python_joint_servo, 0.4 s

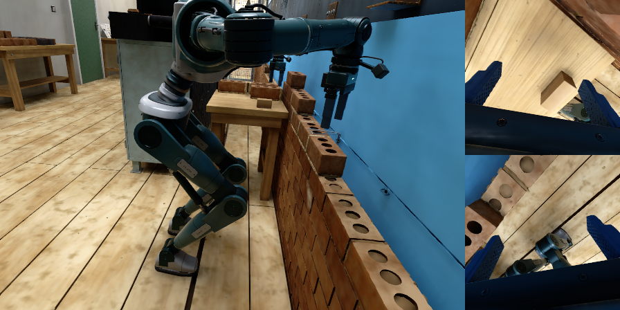R joints 83 72 -77 113 -89 97 -107, 402 -342 806, 0 0 -100, -54 -84 0, 110. L joints 85 91 -89 82 90 -86 14, 357 609 759, 0 1 -100, 39 -92 -1, 101. Torso joints 214. Base. Camera 154 -1032 979, -1 92 -40, 100 4 7
right.servo_j([1.449, 1.265, -1.348, 1.967, -1.562, 1.686, -1.872])
right.gripper.move(0.110)
left.servo_j([1.481, 1.586, -1.554, 1.428, 1.570, -1.500, 0.240])
left.gripper.move(0.101)
torso.move(0.214)
base.move(0.000, 0.000, 0.000)

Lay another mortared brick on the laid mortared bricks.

right.servo_j([1.449, 1.265, -1.349, 1.967, -1.562, 1.687, -1.872])
left.servo_j([1.407, 1.646, -1.597, 1.275, 1.622, -1.398, -0.341])
